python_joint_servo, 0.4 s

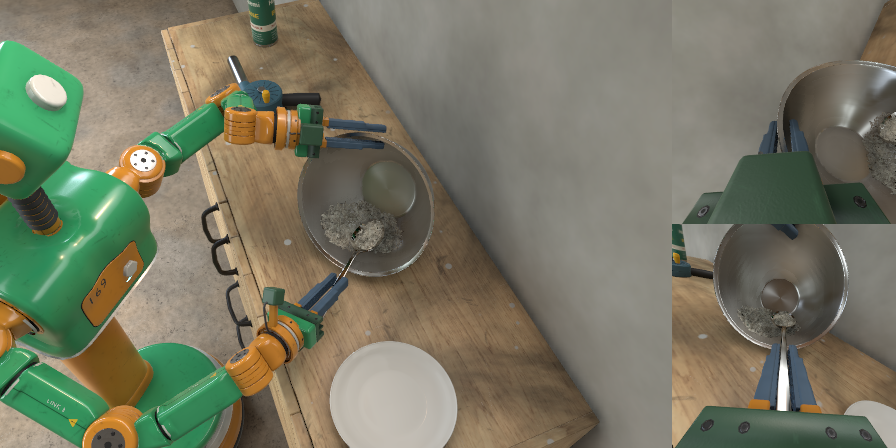R joints 67 9 -61 72 -78 39 -55, 453 170 63, 18 95 -26, 97 -12 21, 12. L joints 65 80 -30 132 34 -89 4, 440 371 223, 87 46 -17, 13 -55 -83, 16. Torso joints 604. Camera 650 -280 878, -24 55 -80, 92 40 0
right.servo_j([1.163, 0.150, -1.065, 1.253, -1.365, 0.685, -0.967])
right.gripper.move(0.012)
left.servo_j([1.135, 1.397, -0.518, 2.305, 0.594, -1.547, 0.061])
left.gripper.move(0.016)
torso.move(0.604)

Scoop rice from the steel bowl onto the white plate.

right.servo_j([1.221, 0.058, -1.090, 1.114, -1.416, 0.720, -1.221])
right.gripper.move(0.008)
left.servo_j([1.136, 1.397, -0.516, 2.308, 0.594, -1.548, 0.065])
left.gripper.move(0.000)
